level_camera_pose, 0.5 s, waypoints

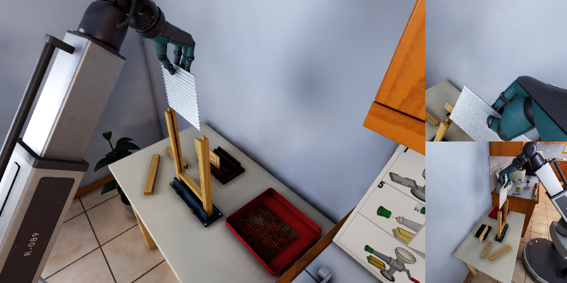R -106 274 618, -6 99 11, 72 -3 69, 1, tips 16 39 122, 21 56 121, 4 54 123, -12 53 119, -28 52 107. Base. Camera 798, -2 64 76, 100 4 0
R474568404494599511572497569001t500500500i500500500m500500500r500500500l500500500 B500500500

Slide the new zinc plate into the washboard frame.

R474570404496600508572497569000t500515494i500490497m500496499r500499499
